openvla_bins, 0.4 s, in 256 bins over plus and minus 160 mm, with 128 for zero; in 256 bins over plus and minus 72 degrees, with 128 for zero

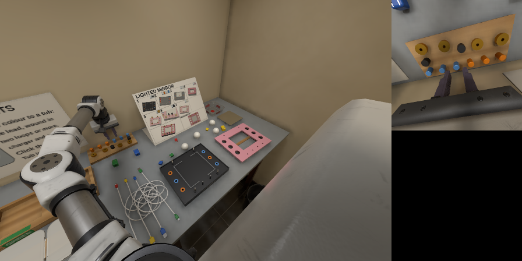R -471 29 752, -10 67 74, -78 41 -48, 28. Base. Head -38 40. Camera 574, 0 -76 -65

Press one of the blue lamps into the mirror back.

128 139 137 128 128 128 65 128 128 128 128 128
